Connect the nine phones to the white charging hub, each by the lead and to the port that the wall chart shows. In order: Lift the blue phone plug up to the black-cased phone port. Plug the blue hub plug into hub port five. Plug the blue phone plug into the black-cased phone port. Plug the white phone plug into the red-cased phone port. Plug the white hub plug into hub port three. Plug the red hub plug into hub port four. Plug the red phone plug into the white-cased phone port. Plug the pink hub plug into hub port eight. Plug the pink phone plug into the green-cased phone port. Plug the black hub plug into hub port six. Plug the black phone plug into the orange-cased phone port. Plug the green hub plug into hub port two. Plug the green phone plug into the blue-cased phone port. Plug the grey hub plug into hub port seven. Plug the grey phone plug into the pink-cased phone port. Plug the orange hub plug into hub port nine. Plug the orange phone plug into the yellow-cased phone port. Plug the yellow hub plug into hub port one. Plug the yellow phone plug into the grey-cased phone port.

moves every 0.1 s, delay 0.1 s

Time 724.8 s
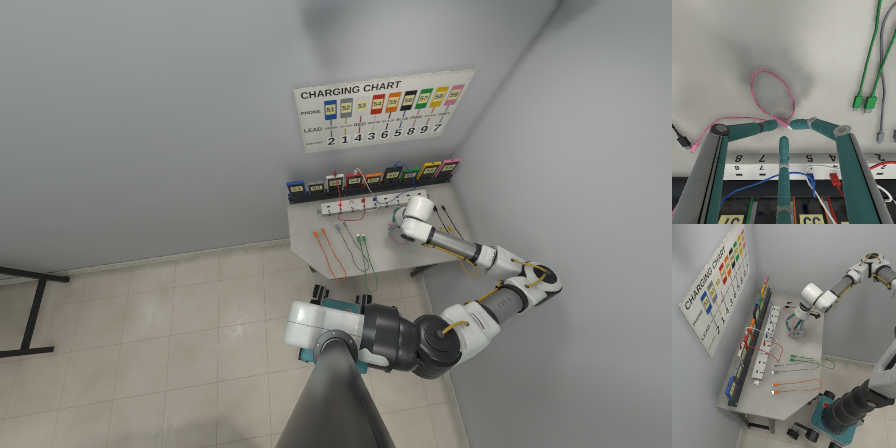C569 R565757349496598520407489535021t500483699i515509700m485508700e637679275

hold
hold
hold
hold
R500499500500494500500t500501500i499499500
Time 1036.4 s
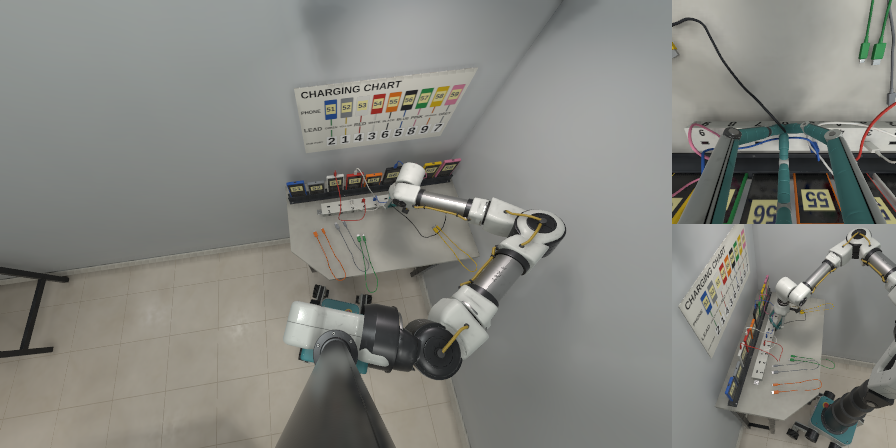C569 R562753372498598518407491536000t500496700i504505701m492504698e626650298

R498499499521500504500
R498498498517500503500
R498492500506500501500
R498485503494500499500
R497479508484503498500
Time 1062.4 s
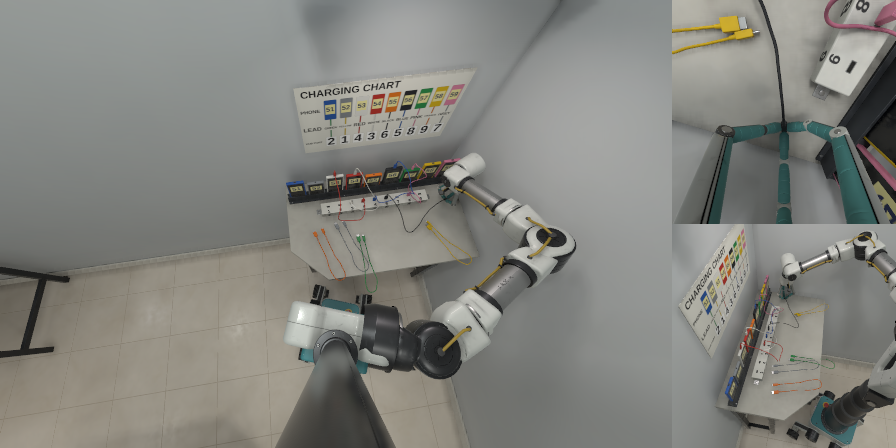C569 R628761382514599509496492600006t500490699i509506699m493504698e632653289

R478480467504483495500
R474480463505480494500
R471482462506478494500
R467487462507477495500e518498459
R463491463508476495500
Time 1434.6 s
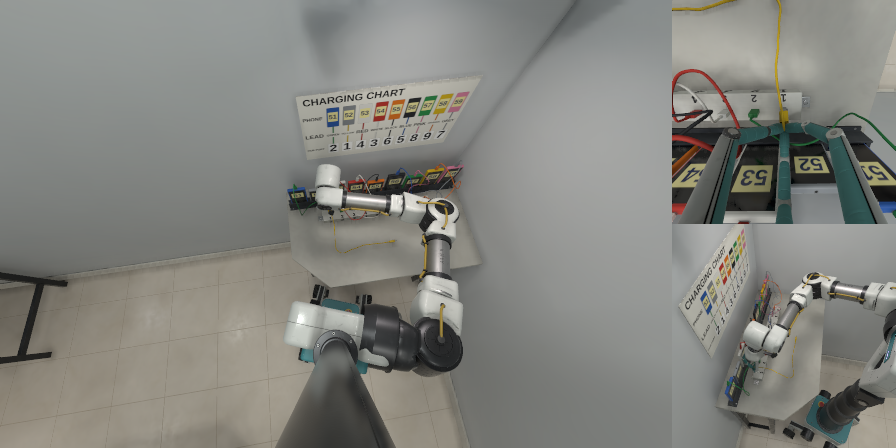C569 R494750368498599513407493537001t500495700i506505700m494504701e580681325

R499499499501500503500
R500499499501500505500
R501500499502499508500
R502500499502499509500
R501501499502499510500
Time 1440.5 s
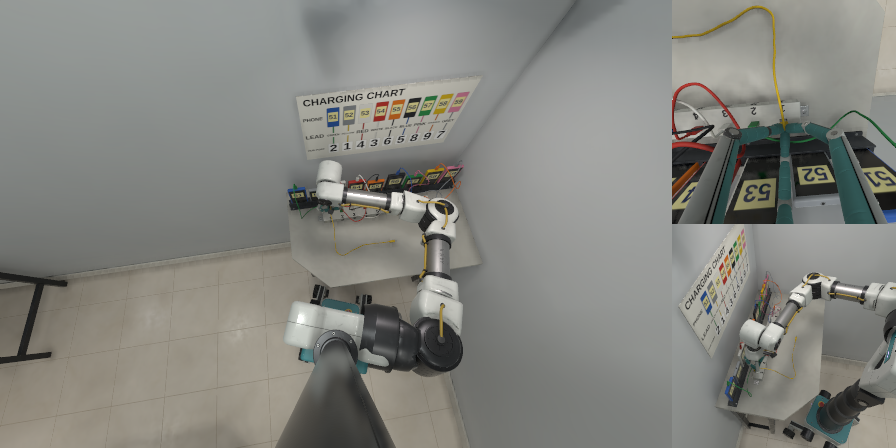C569 R495751365498600503410496544000t500495700i506505700m495505700e580681325

hold
R499504499
R499505498
R500505498
hold
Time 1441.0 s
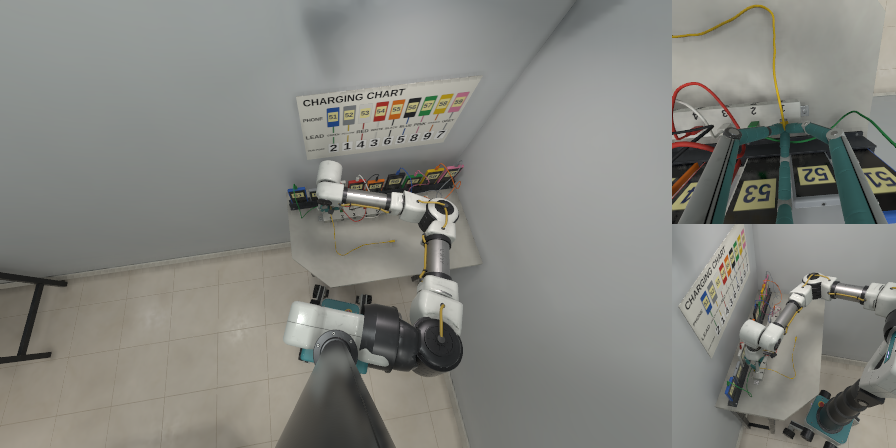C569 R495751365498600503410496544000t500495700i506505700m495505700e580682325

hold
R500505498
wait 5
Rt500522491i476484488m525484488
R501504497
Ri475484488
R501504496
R500505496
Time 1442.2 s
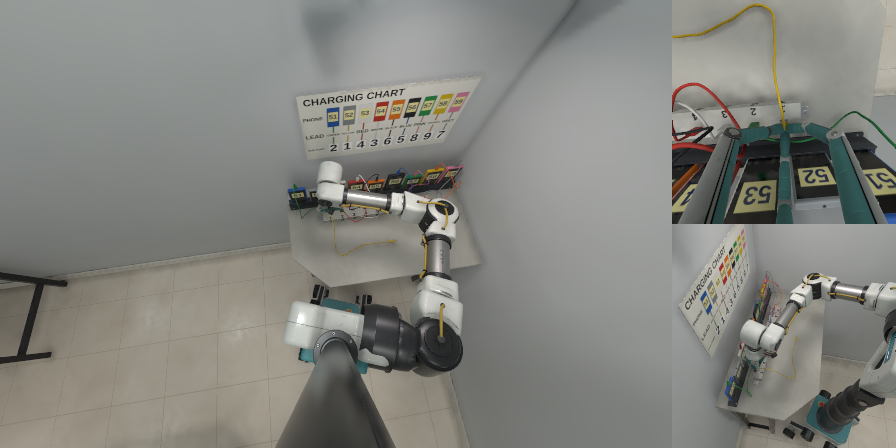C569 R495752365498600504410496544000t500496700i505506700m495505700e580682325

R500505496
R500504497
R500504498
R500504498
hold
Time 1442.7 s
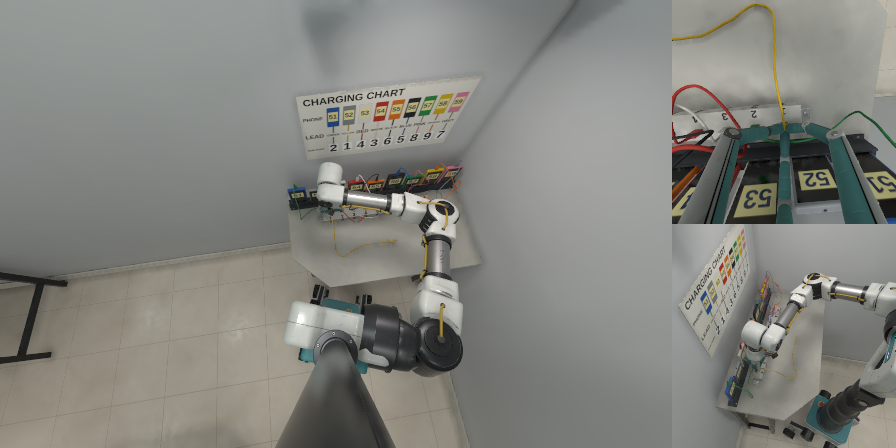C569 R495752364498600503410496544000t500496700i505506700m495505700e581682325

hold
hold
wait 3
R500504500t500524489i473482486m528482486
R500504501m528482485
R499505501i472482485
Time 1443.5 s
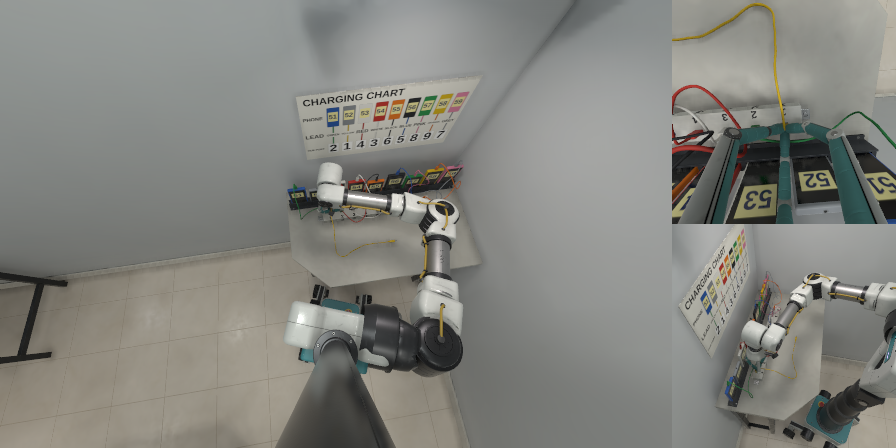C569 R495752364498600503410496544000t500496700i505505700m495505700e581682325

R499505500
R500505499
hold
R500505500
R499506500
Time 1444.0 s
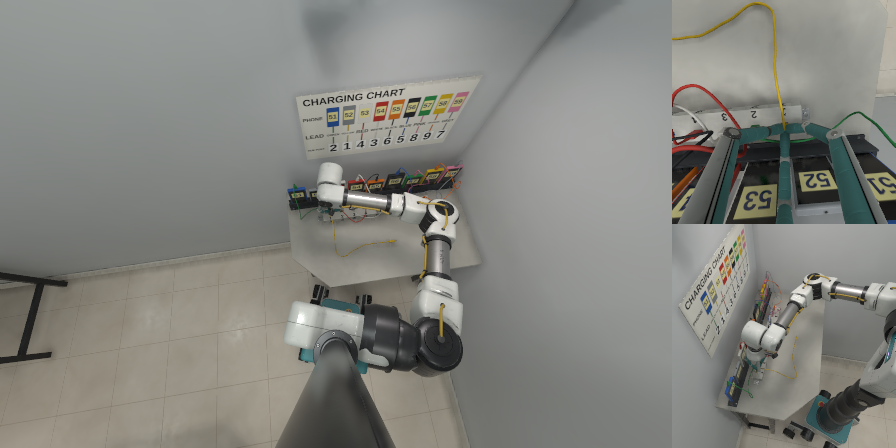C569 R495753364498600503410496544000t500496700i505505700m495505700e581683325

hold
R499506499
R500506499
R501507499
R500505499
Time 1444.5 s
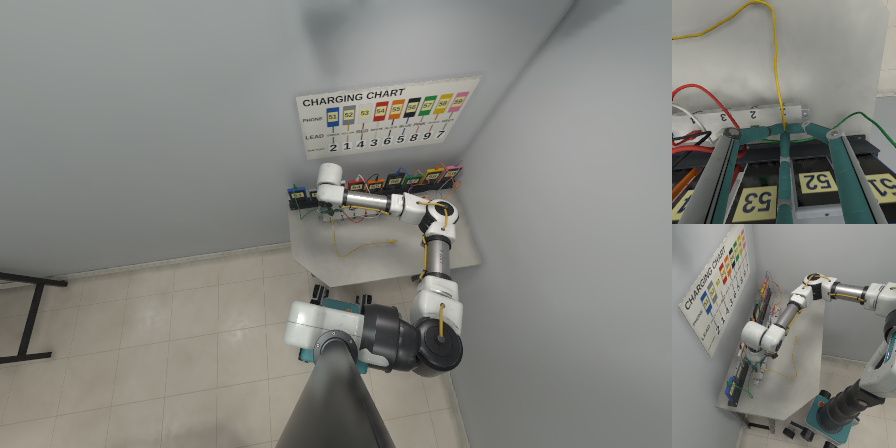C569 R495753364498600503410496544000t500496700i505505700m495505700e580683325

hold
R499506500
hold
hold
hold
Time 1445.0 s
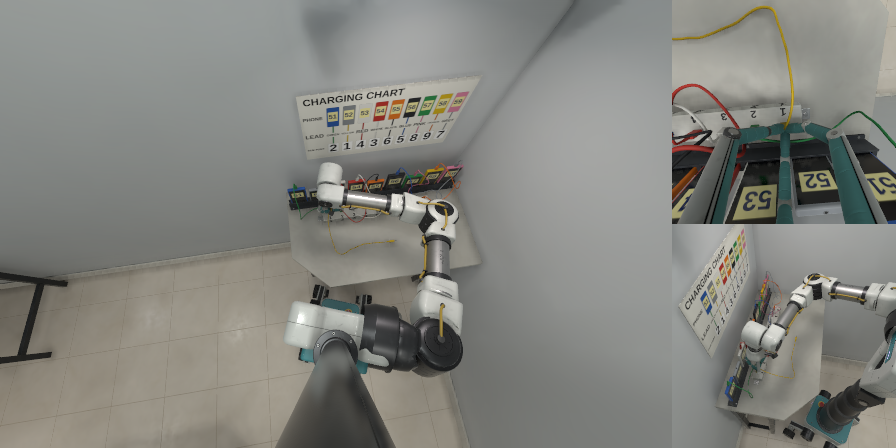C569 R495753365498600504410496544000t500495700i505505699m497506699e580683325

Rt500525489
hold
hold
hold
hold
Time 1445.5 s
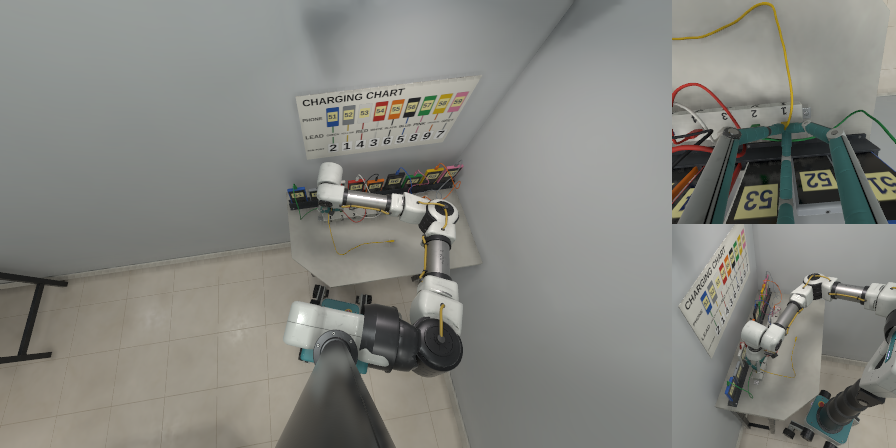C569 R495753365498600504410496544000t500495700i506505699m498506699e580683325

hold
hold
hold
R499504497501500500500t500529487i467479482m530478482
R499502497503500500500t500542477i452471467m545469467
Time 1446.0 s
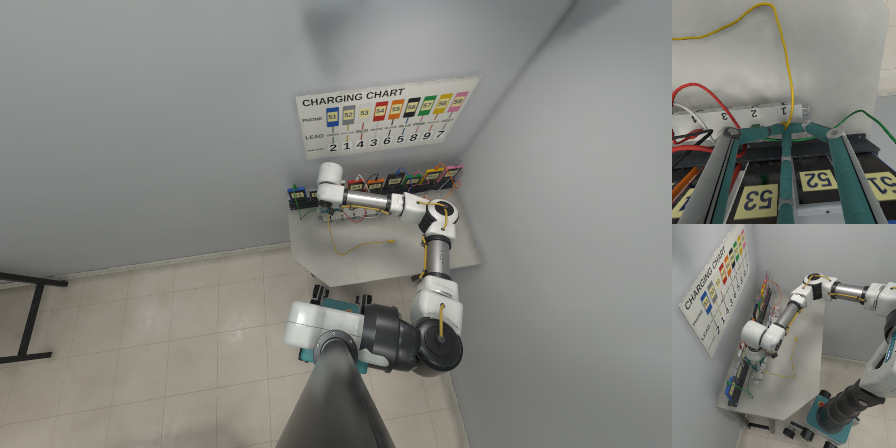C569 R495753365498600504410496544000t500495700i506505699m499506699e580683325

R499500497506500501500t500547473i446468461m550466461
R499500497507500501500t500546473i447468461m549467461
R499500497t500532482i459476474m536475474
R499501498503500500500t500506495i487492493m509492493
Rt500488500i507504500m487504501
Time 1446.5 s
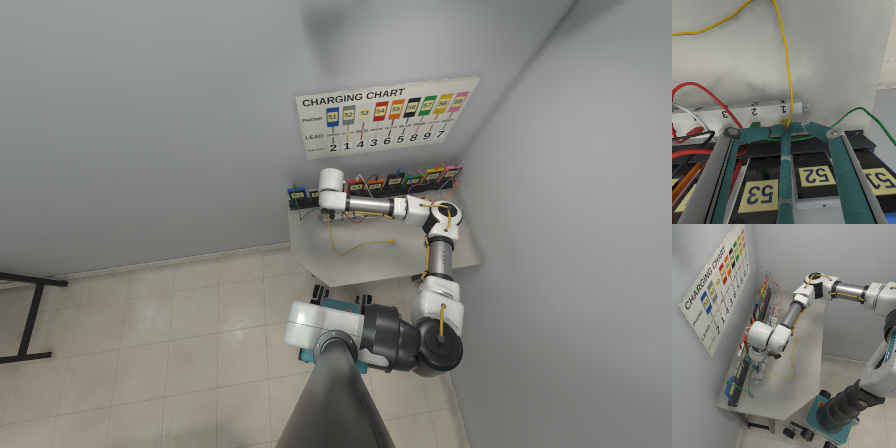C569 R495752364496599511410492543000t500495699i506503698m499503698e583683324

Rt500486501i511507501m484507502
Rt500486501i512509502m482507503
Rt500494500i506504501m490504501
Rt500499500i501500500m498500500
Rt500502500i498499500m502499500
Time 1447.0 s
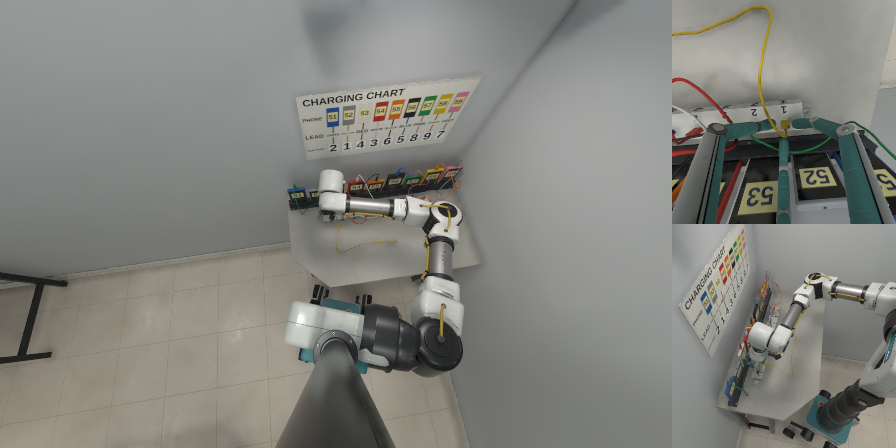C569 R495752364497599512410492543029t500479699i517510699m481511700e583684323

Rm503499500
hold
hold
R499498499
R499496499
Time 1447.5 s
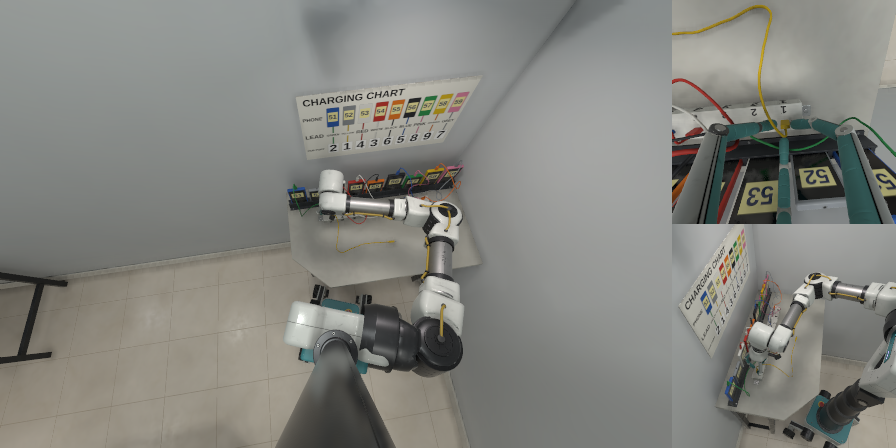C569 R495752364497599512410492543024t500481699i516509699m484509699e583684323

R499492499
R498486499
R499480498
R499473495
R500469492
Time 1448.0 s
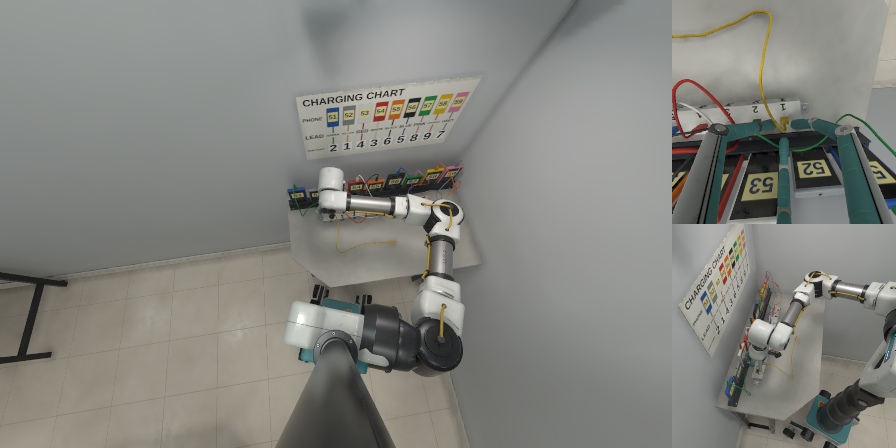C569 R495747363496599512410492543024t500481699i516509699m484509699e583682324

R500470492
R500476492
R500486495
R499493497
hold
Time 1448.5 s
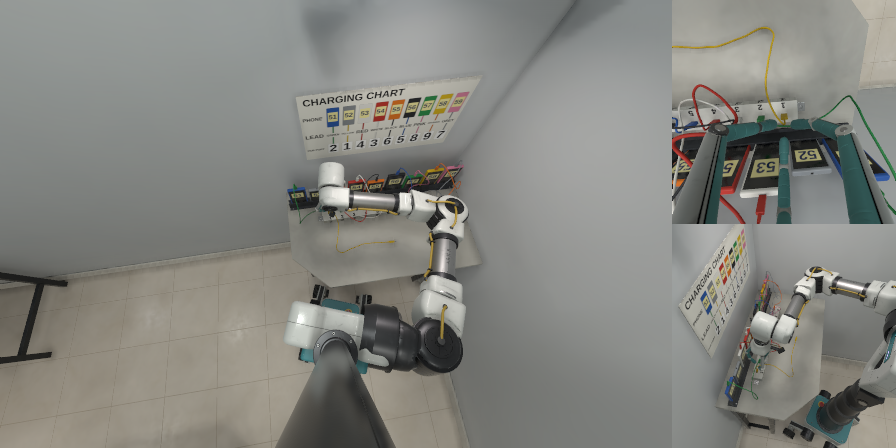C569 R495737361496599512410491543024t500481699i516509699m484509699e585677325

hold
hold
hold
hold
hold
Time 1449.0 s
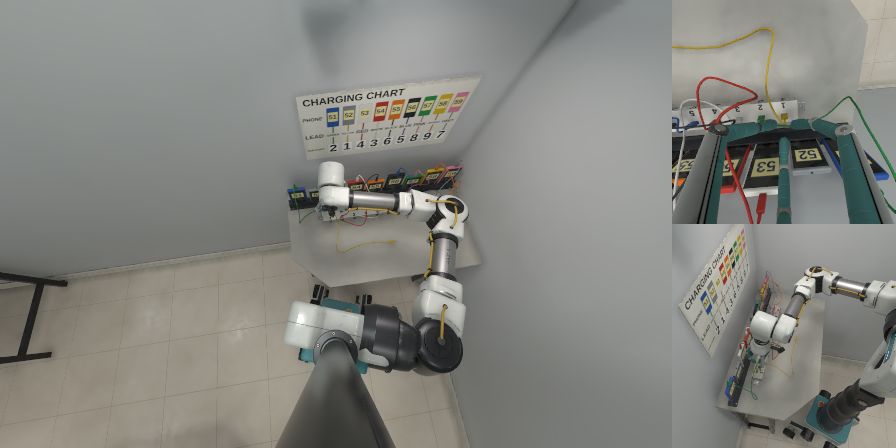C569 R495737361497599512410492543024t500481699i516509699m484509699e584677325

hold
hold
hold
hold
hold
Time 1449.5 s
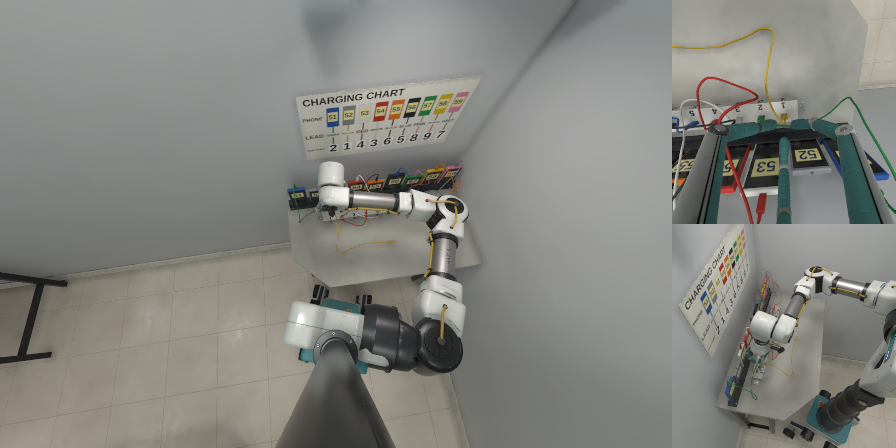C569 R495737361497599512410492543024t500481699i516509699m484509699e584677325

hold
hold
hold
R499498493500501500500t500502500i498499500m502499500
R500497485499503499500t500504500i496498500m504498500
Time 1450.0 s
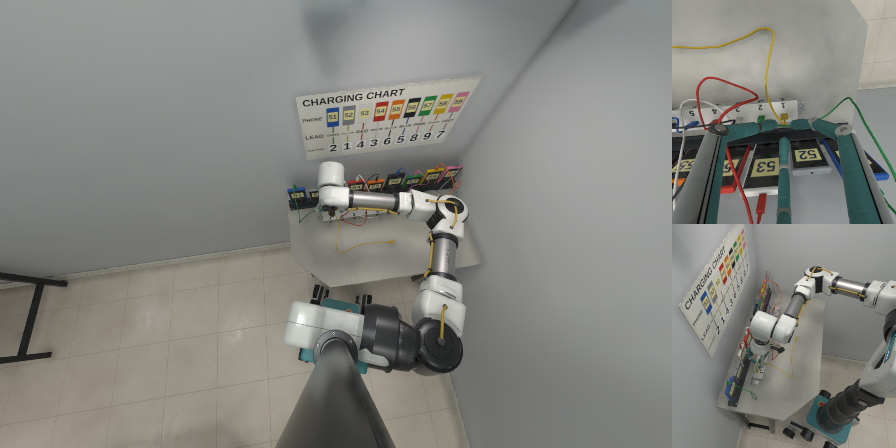C569 R495737361497599512410492543024t500481699i516509699m484509699e584677325

R500494472499505499500t500503499i496497499m505497499
R500491462498508499500t500516494i480488491m521488491e504497499
R501490454498509499500t500503500i496498499m504497499e506493499
R502490452498511498500t500510497i487493495m513493495e506481502
R509493454498514498500t500494503i507505504m493505504e511485499
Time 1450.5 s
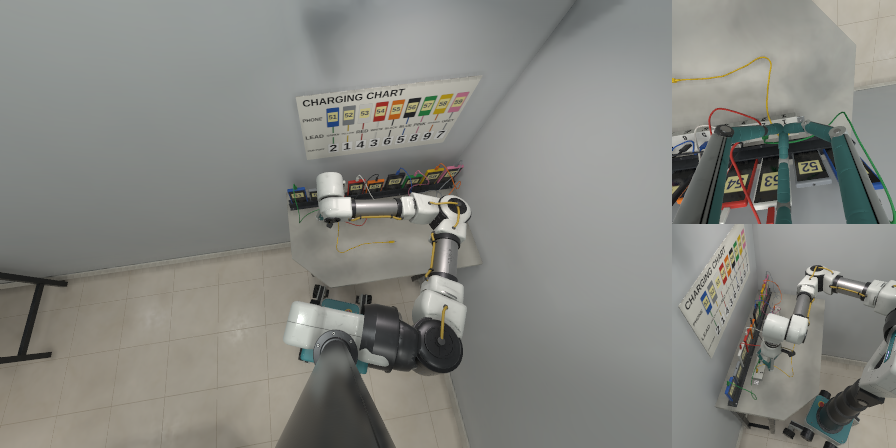C569 R496735347499599510415493552001t500491697i506503696m495502697e586676324

R517496458498519498500m493505503e516488496
R530502464498527499500e529486490
R541506469499533499500e539490484
R548510473500538499500e545497478
R551511475500539499500m499500500e545506473
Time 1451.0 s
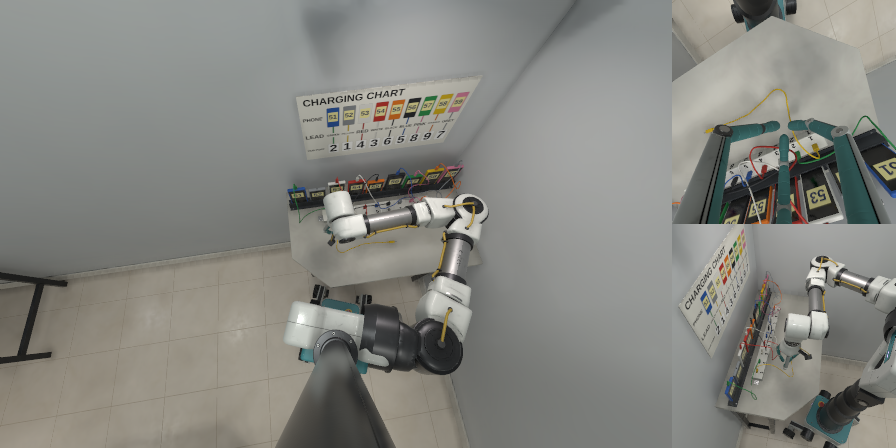C569 R510735330504600508443495582015t500486700i512507700m489507700e598670320

R550512481501537499500
R549512488501534499500
R549514497501532498500
R550515504500530498500
R551515509500530498500
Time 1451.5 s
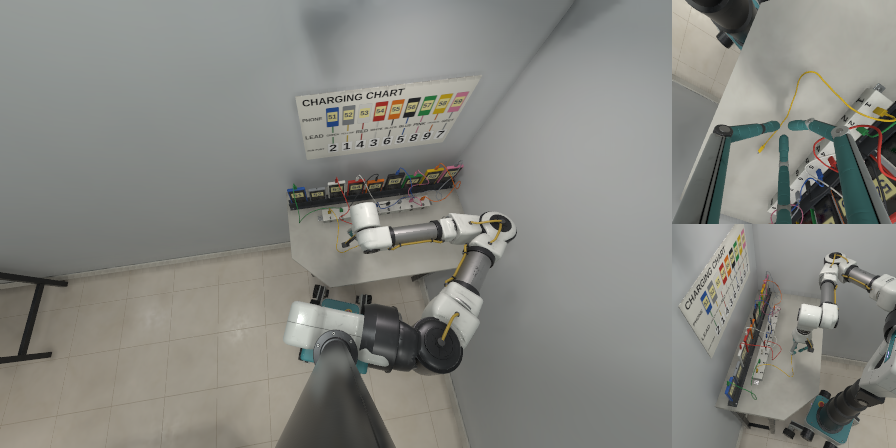C569 R530740325509599507487494599015t500486700i512507700m488507700e612673310

R551516510501529498500
R549517511501527497500
R546520512501524497500
R542523513501520497500
R537525513501516498500e517504475
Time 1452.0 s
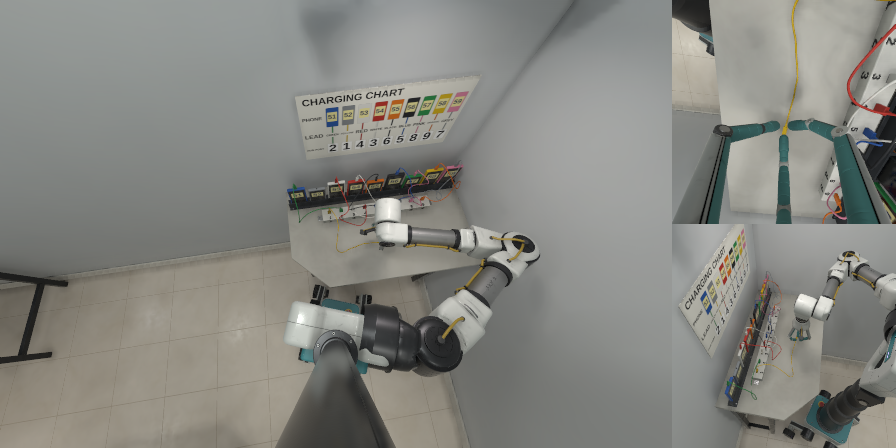C569 R552748330513599502527494596015t500486700i512507700m488507700e626675295

R528522511501511498500e512503482
R519516508501507499500
R510508504501504499500
hold
hold
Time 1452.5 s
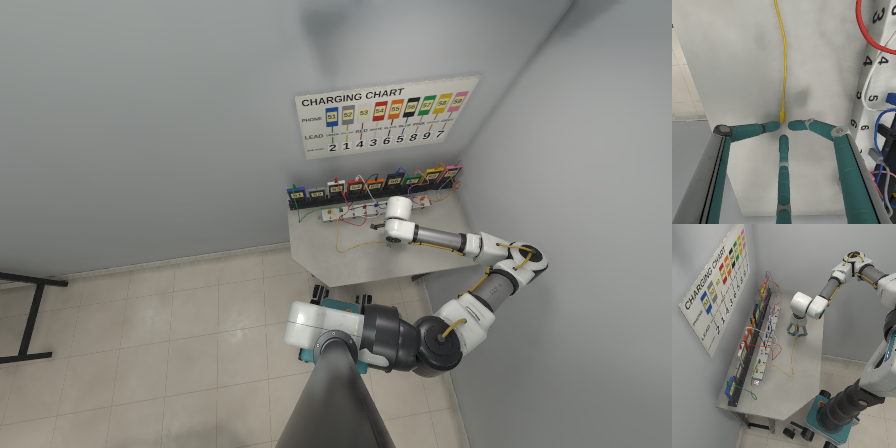C569 R562756334515599501541493591015t500486700i512507700m488507700e630677288

hold
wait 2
R499507499
R500516498
R501524497500501500500
R501526497
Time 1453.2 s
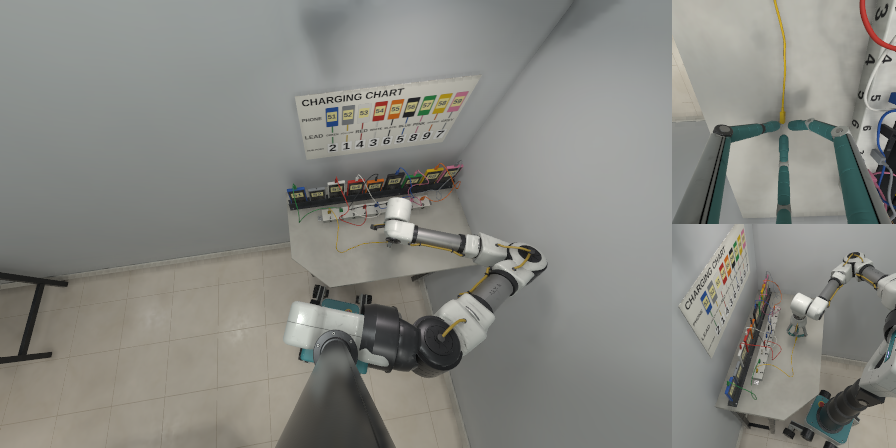C569 R562758334516599501541492591015t500486700i512507700m488507700e630678288

R500522498
R499515499
R499509499
R499505499
hold
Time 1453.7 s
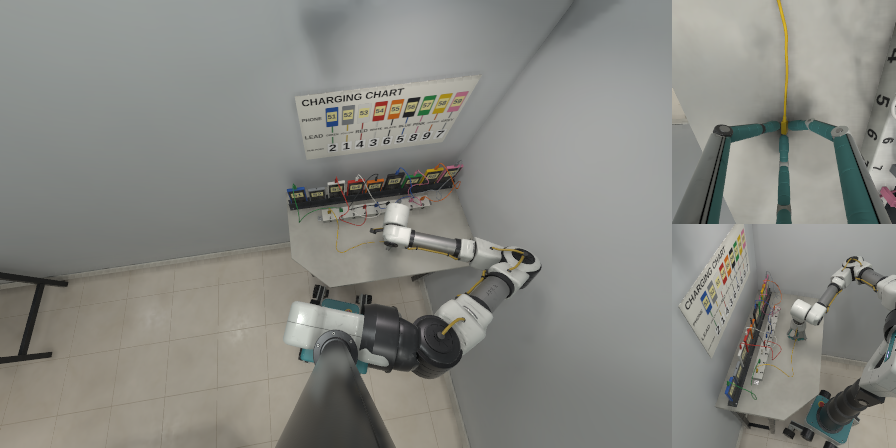C569 R563767333516599501542492591016t500486700i512507700m487508700e629682287

hold
Rt500503500i498498500
Rt500505500i496497500
R499501499
Rt500501500i500499500
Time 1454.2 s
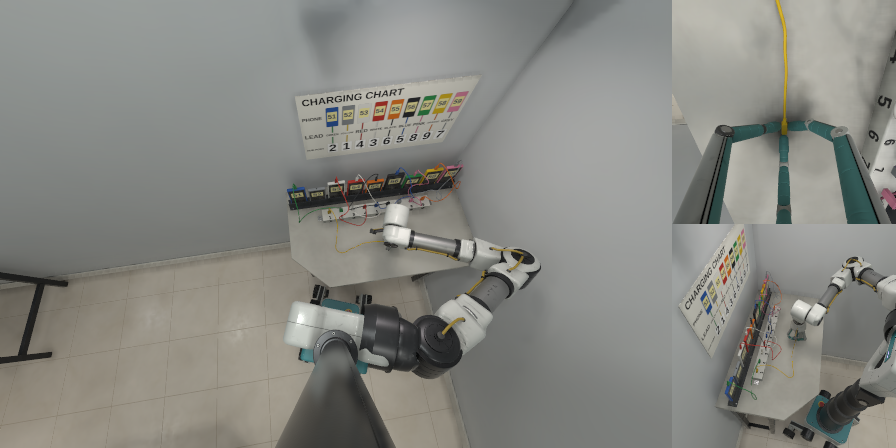C569 R563768333515599502541492591012t500489700i510506700m487507700e629683287

Rt500504499i495496498m507496498
Rt500508497i490493496m512493496
Rt500509496i488492495m513493495
Rt500509496i488492495m513493495
Ri488492495
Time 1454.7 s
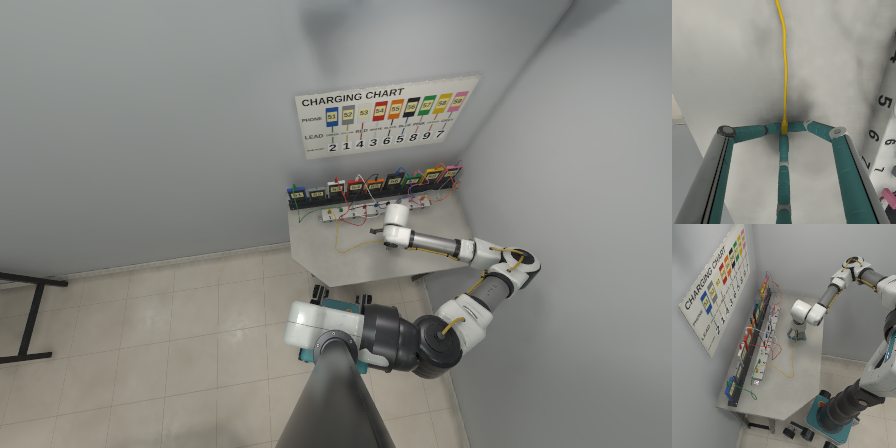C569 R563768334516599501542492591008t500491698i509506699m489506699e629683287

R498497499
R498492499
R498483499
R499476499i487491495m507496498e504486500
R499479499
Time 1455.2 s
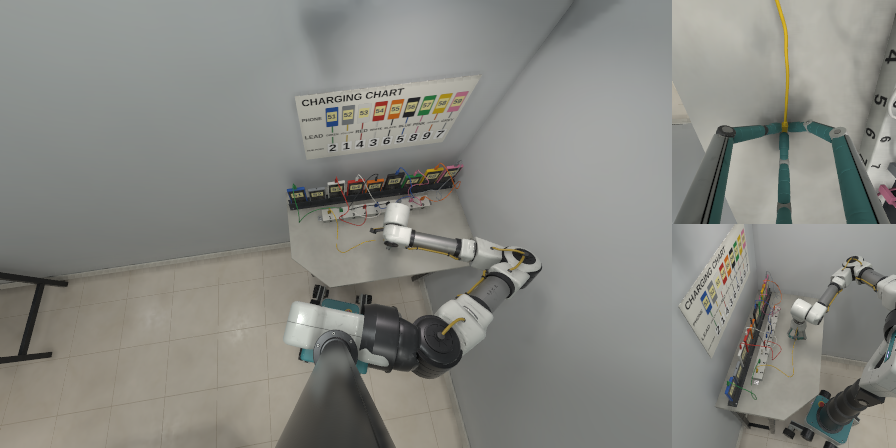C569 R563765333515599501542492591005t500491698i508506699m493504697e629682287

hold
R499496499t500509497i489490494
hold
hold
Ri490489495
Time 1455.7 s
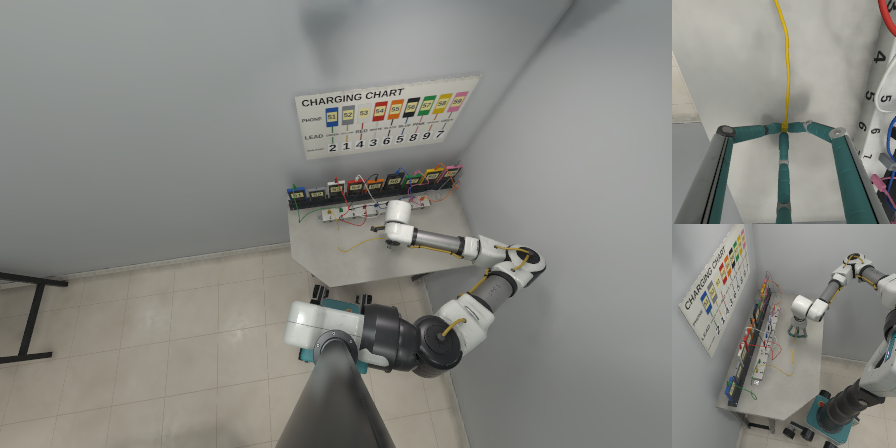C569 R563761333515599501542492591005t500491698i508506699m493504698e630679287

R498498499t500508498i491489495m505498499
R494497498500495500500
R489496497499489501500
R481493494499480502500m503499499
R475491492499473503500i491490495
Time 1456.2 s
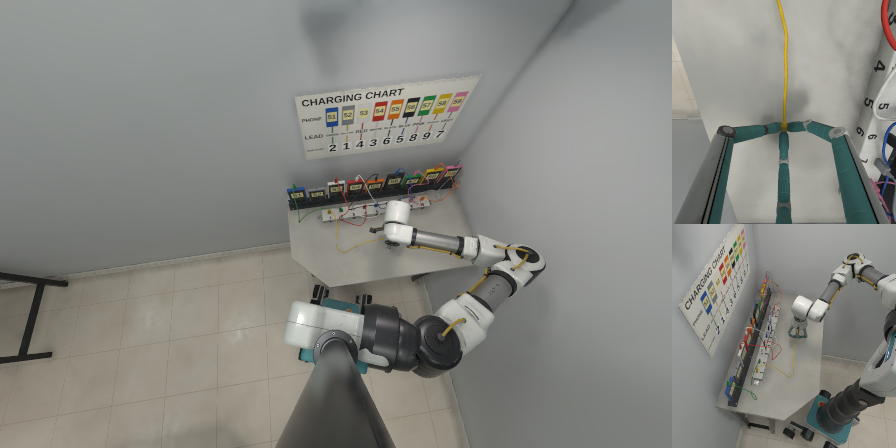C569 R561760333515599502535493594006t500491699i508505699m493504698e630679288

R471490490499469503500
R470491490499468503500i491489495m502499499
R465492490499467502500e492496514
R459492490499467502500
R453493489499468501500
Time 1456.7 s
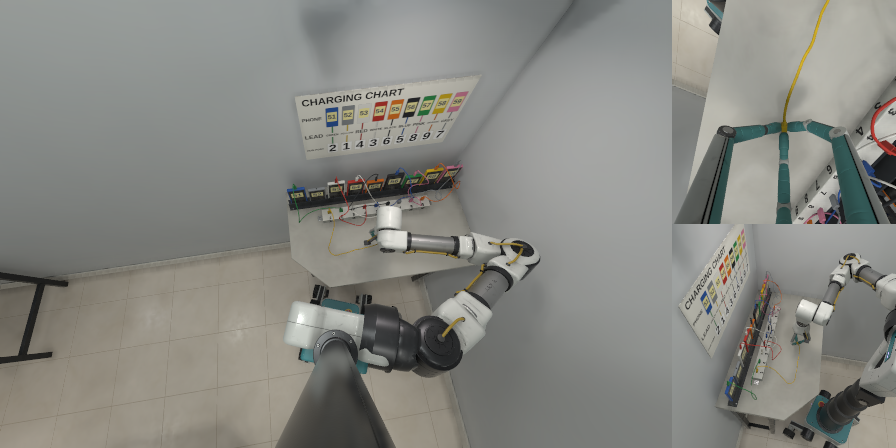C569 R548757329509599506489495599006t500491699i509505699m492504698e627678292

R450494489499469501500
R448495489499468501500t501508497m501500500
R446494489499468501500
R446495489500469501500
R447496490500471500500e463500531
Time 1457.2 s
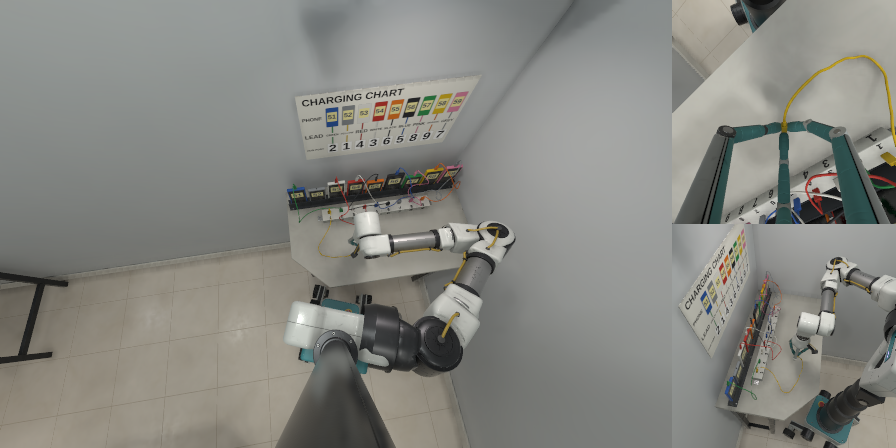C569 R526755325504600508444496583006t500491699i509505699m492504698e615679305

R449498492501474500500e461499529
R449498494502477500500
R448499495502478501500
R446499496503478501500
R448499497503478500500
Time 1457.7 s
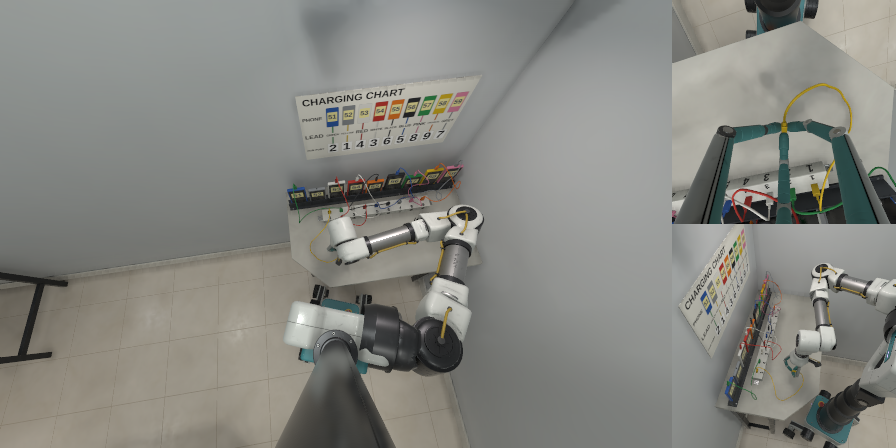C569 R504754322501599511418494557006t500491699i509505699m492504698e596680319

R453500500505480500500
R466501510510484501500
R479503520515488503500
R492504527519493503500
R499505529520496503500
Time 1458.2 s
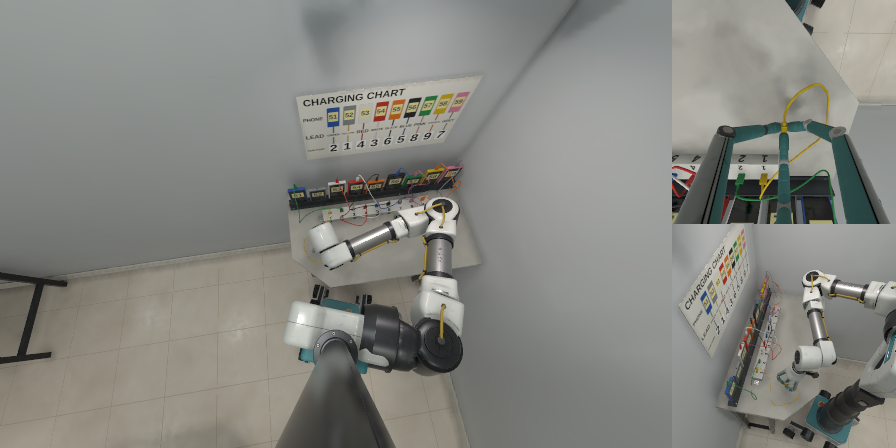C569 R489755328495596526406487532006t500491699i509505699m492505698e582680325

R504505529521500504500
R506504527522502504500e509508494
R506504522519503504500e507507495
R504502516514503503500
R502501509508502502500
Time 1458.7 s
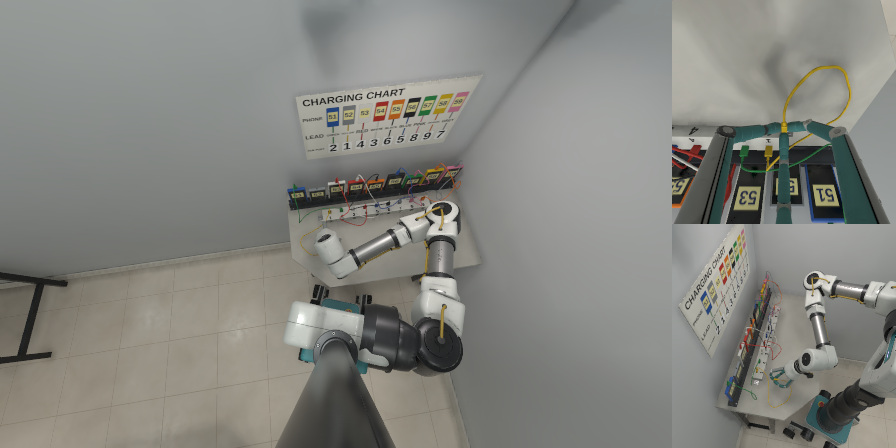C569 R490756341491586551407474528006t500491699i509505699m492505698e584683323

hold
hold
R498499499501500499500
hold
Rt501508497i491490495m501498500
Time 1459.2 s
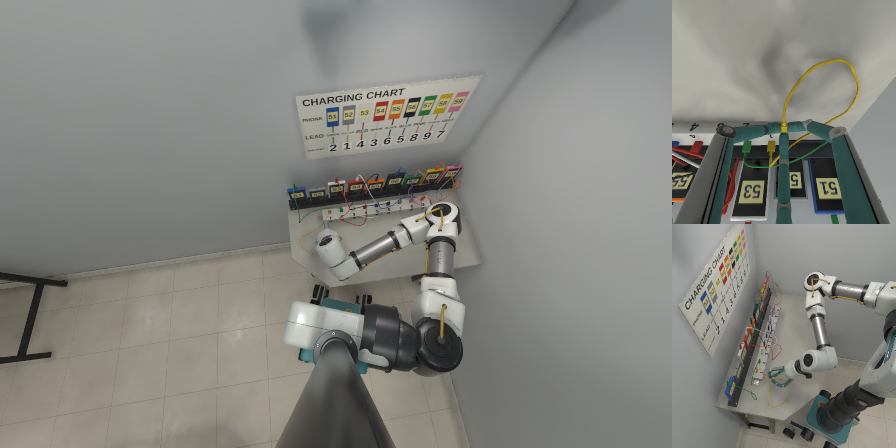C569 R491756343491583555408472527006t500491699i509505699m492505698e584684323

R500499500
R507499503502500500500t501508497i492491496m501499500
R516500507505500501500t501508497
R525501512507500501500
R529501517509500501500t501507498
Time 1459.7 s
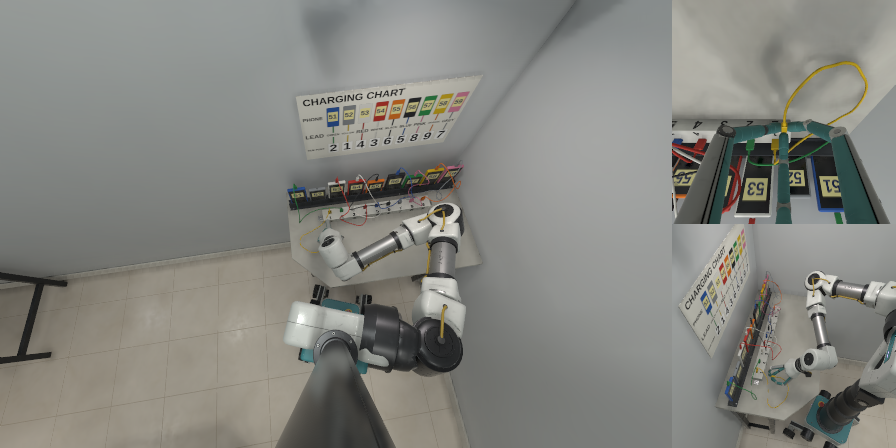C569 R494756344491581558408471527006t500491699i509505699m492504698e587684322

R523501525508500501500e529494488
R515502531507500501500e519493492
R506503534505500501500e509492497
R502505532504500500500
R500506523503500500500i493491496
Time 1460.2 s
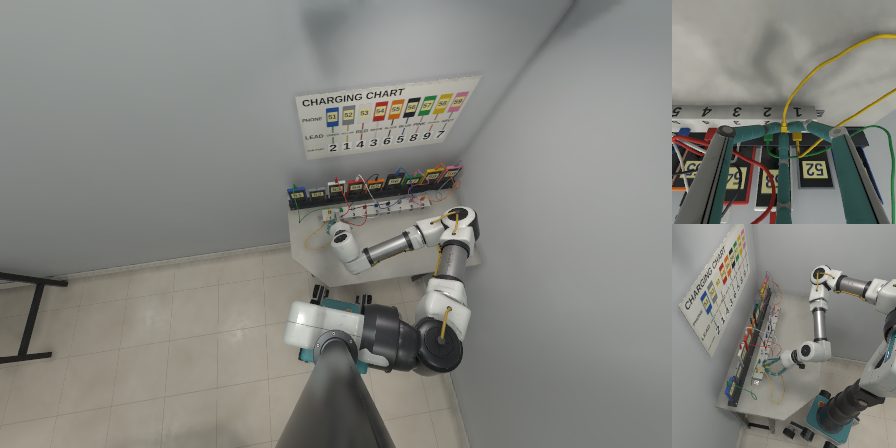C569 R501757357490575566409467523006t500490699i509505699m492504698e596682318

R499507513
R498507505i491495497m506497498
R498506502
hold
hold
